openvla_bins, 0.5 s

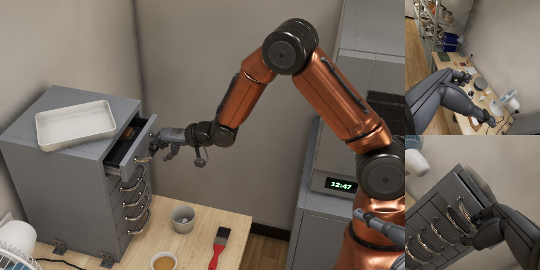R -121 53 1218, -44 61 66, -85 -52 -9, 18, tips 12 18 105, 13 61 106, 5 37 63, -9 34 55. L 177 138 538, -72 -8 69, 52 -71 46, 81, tips 13 10 103, 18 -89 104, 3 -89 105, -11 -90 102. Camera 817, -1 -78 -63

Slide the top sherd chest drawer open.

180 137 116 126 121 112 56 128 128 128 128 127 128 128 128 128 128 128 128 128 128 128 128 128 128 255 128 128 128 128 128 128 128 128 128 128 128 128
